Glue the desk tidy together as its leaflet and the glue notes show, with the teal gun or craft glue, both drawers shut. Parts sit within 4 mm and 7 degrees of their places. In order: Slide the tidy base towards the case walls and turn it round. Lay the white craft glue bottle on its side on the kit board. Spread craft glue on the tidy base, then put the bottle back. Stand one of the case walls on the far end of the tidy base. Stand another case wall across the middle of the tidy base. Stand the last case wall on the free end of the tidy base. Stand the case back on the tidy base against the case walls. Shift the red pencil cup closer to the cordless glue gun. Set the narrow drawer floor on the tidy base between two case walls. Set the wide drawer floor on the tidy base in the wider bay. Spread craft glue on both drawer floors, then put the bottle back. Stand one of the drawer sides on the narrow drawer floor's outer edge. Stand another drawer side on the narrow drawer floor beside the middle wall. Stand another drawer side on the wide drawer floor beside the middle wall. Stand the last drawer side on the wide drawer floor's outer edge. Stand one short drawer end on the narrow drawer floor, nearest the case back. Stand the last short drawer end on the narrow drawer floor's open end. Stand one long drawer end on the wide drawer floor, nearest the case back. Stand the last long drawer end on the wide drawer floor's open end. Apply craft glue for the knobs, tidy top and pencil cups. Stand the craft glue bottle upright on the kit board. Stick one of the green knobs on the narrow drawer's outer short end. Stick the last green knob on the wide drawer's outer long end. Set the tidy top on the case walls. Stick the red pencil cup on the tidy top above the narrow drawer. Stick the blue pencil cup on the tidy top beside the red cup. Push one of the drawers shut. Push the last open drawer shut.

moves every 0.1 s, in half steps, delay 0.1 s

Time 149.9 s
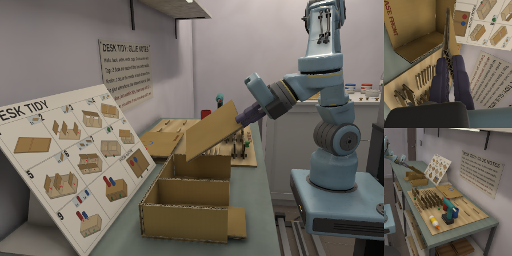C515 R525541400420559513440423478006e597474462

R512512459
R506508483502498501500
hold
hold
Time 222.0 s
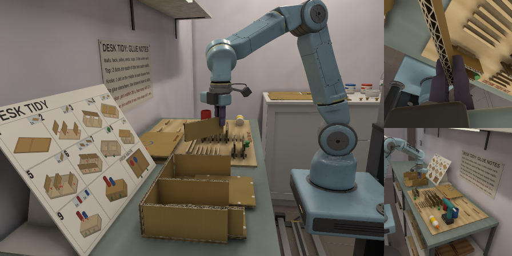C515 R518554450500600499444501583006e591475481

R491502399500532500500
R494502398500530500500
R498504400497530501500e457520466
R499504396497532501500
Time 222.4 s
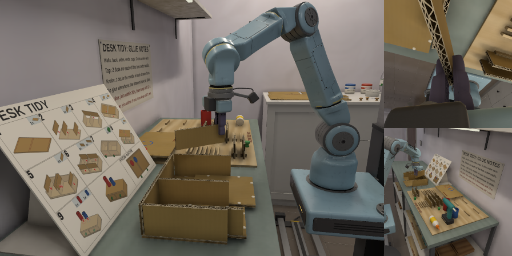C515 R517554427501600500465500594006e581478474

R501504397500532500500
R505506395500532500500
R507508398500532500500
R510508402500532500500
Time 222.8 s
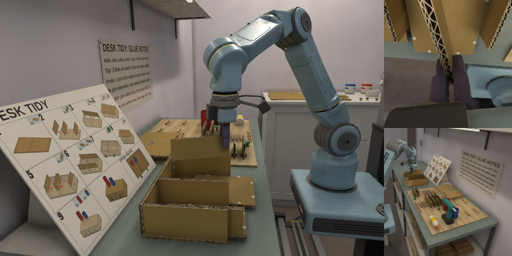C515 R517556402501600500493500600006e571485461

R512510407500530500500
R512512416499526502500
R510514437499520502500
R508512459498514499500
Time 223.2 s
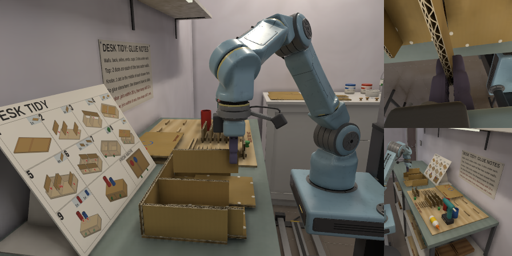C515 R519558385500600500511500599006e568489451

R503506481
hold
hold
hold
R500518500
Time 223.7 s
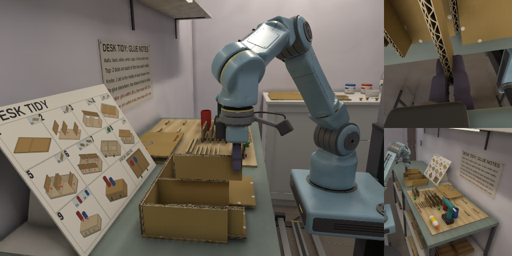C515 R520559381501600500515500599006e567491447

R500534500
R500544500
R502546501
R502546501e484512501
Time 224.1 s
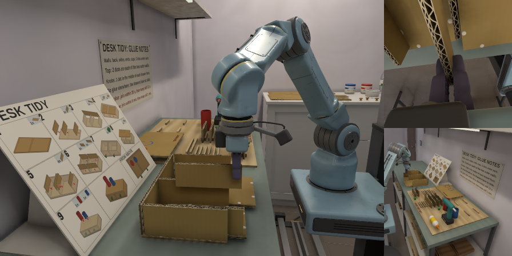C515 R520566381501600500515500599006e565492447

R501542503
R499534506
R500522504
R500514504
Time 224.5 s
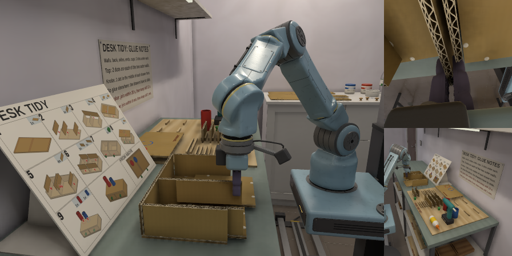C515 R521575382501600499515500599006e562494447

R499510502
hold
hold
hold
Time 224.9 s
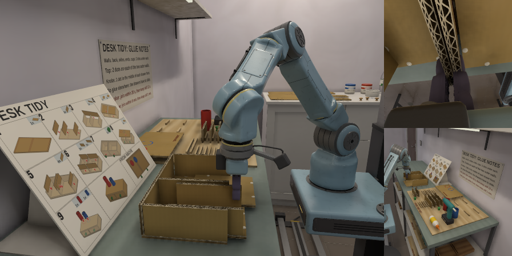C515 R520577382501600500515500599006e562495447

hold
hold
R500502500501500498510
R500502500501500498509
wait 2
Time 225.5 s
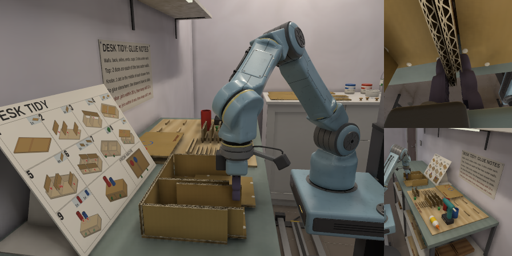C515 R520577382501600500515500599015e562495446

R501500498
R500500496
hold
R499500497
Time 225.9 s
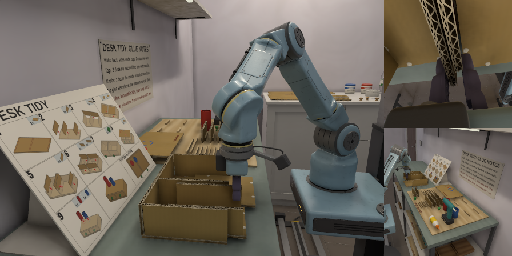C515 R521577382501600500515500599015e562495446

hold
hold
hold
R500478500
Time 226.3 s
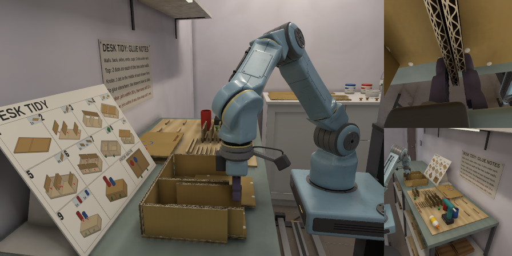C515 R520577382501600500515500599015e561495446

R500458500
R501448503
R500454509500498500500
R502464530500490500500
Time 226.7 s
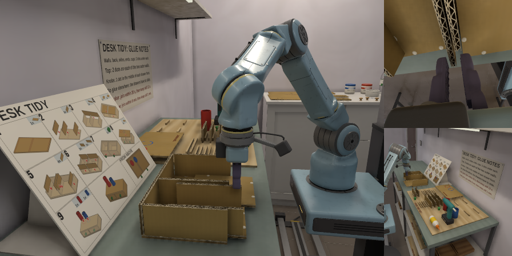C515 R520569382501600500515500599015e564493447

R507476553500484500500
R507486578500478500500
R510490595500472500500
R510492604500468500500e535466572
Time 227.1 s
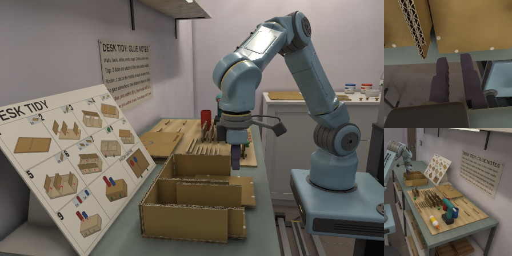C515 R522564396501600500501500600015e569487455

R511494605500468500500
R510498607500468500500
R510498607500468500500
R509498606501468498500
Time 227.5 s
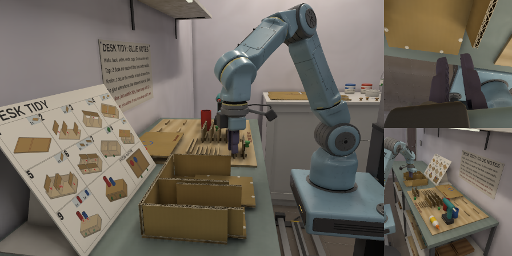C515 R524562419500600499477501597015e578480469

R511500605501468498500
R511500605500468500500
R510500607500468500500
R510502604502470501500
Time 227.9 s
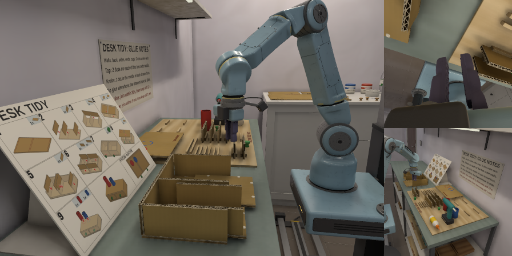C515 R527562442501600499454502589015e590475478

R510504607502468501500
R511502605500468500500
R510502604500468500500
R510502604500468500500
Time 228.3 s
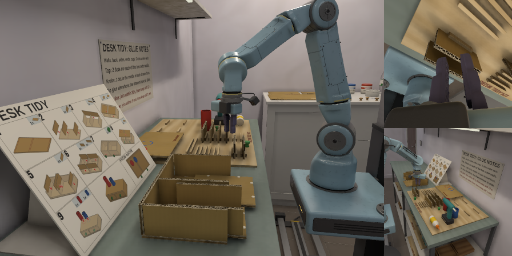C515 R529563466500600499434501575015e599473482

R510504604500468500500
R510504607500468500500e512500524
R510502607502468501500e508502529
R510504604502468501500
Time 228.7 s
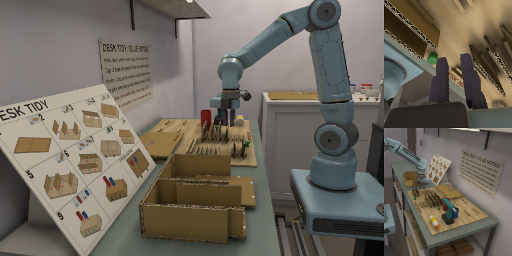C515 R532563489500600498418501557015e603472485

R509504606500468500500
R510504604500468500500
R510504607502468501500
R510506599502470501500
